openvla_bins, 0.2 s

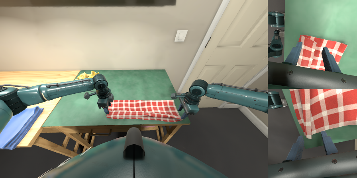R 288 146 547, 0 72 69, 1 -69 72, 43. L -161 121 568, -1 73 68, 0 -68 73, 49. Base. Head 0 45. Camera 1320, 0 -71 -71

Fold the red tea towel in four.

127 126 130 108 128 128 100 127 126 131 109 128 128 114 128 128 128 128 128
